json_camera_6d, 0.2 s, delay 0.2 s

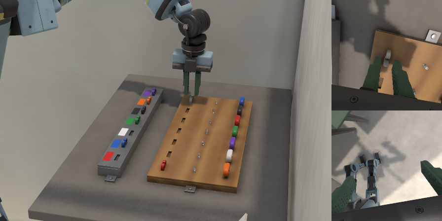R -597 -15 898, -1 90 44, -72 30 -63, 110. L 77 -59 1642, -2 89 45, 98 11 -18, 20. Base. Camera 720, 1 -90 -44
{"right": {"position": [-0.597, -0.015, 0.898], "rotation": [0.697, 0.322, -0.640, -0.717, 0.298, -0.630], "gripper": 0.110}, "left": {"position": [0.077, -0.059, 1.642], "rotation": [0.213, -0.434, 0.876, 0.977, 0.109, -0.183], "gripper": 0.020}, "base": [0.000, 0.000, 0.000]}

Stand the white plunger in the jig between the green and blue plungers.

{"right": {"position": [-0.597, -0.015, 0.898], "rotation": [0.697, 0.322, -0.640, -0.717, 0.298, -0.630], "gripper": 0.110}, "left": {"position": [0.076, -0.048, 1.648], "rotation": [0.212, -0.434, 0.876, 0.977, 0.109, -0.183], "gripper": 0.020}, "base": [0.000, 0.000, 0.000]}
